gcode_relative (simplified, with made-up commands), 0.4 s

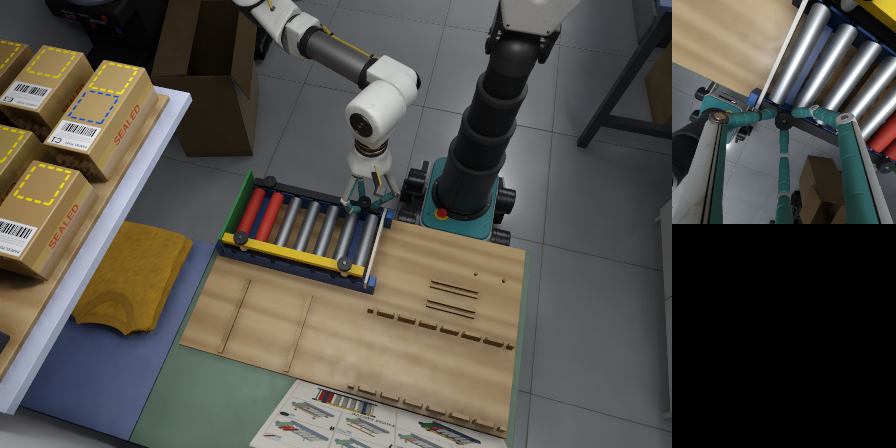R 398 -248 860, -1 -2 -100, -4 -100 2, 27, tips 0 -19 199, 17 10 199, -18 11 199. Base. Camera 953 -140 1765, -47 -15 -87, -27 96 -2

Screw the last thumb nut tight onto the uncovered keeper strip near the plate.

G91 G1 X0.1 Y-0.7 Z1.9 A0.6 B-0.3 C48.2 S31.4
M100 (thumb) 0.0 -3.0 0.1
M100 (index) 2.2 1.0 0.3
M100 (middle) -1.0 0.5 0.1
